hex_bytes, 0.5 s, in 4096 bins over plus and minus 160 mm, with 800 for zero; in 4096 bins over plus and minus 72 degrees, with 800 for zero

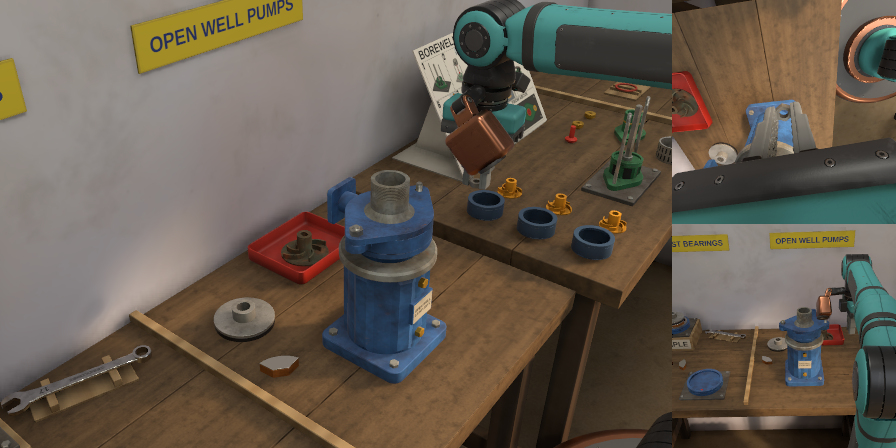R 211 499 937, 0 100 0, 84 0 -54, 16. Camera 1480, 0 53 85, 100 1 0

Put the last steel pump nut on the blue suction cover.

5665746458078034D2FF3
